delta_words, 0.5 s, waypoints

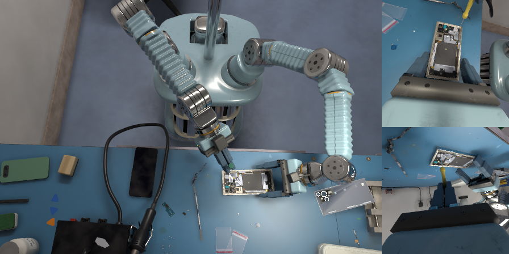R 120 831 176, 45 60 -66, 82 0 57, 8. L 238 907 146, -74 67 -2, -3 0 100, 77. Camera 930, 1 94 34, 100 -1 0

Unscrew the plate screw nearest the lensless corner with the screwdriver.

R right 4 up 2 tipnear 1 cw 43 tipleft 1 close 8 L right 0 tipaway 0 close 10
